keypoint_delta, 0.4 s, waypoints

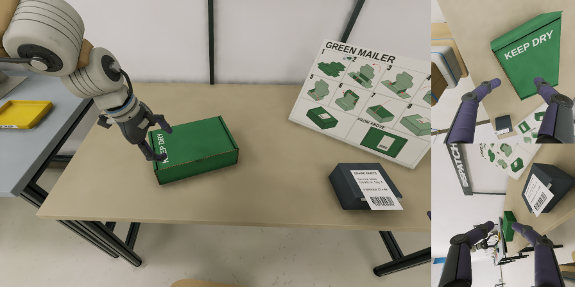R 417 354 155, -50 17 85, 9 98 -15, 31, tips 0 -24 146, 0 24 147. L -132 387 327, 26 96 14, 7 -16 98, 59, tips 0 64 146, 0 -11 147. Base. Head 6 48. Camera 1342, 0 74 67, 100 0 0

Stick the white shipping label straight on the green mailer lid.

R500500500500504499499495500t500500500i500500500 L500500499498503481501497522t500486500i500508498 B500500500
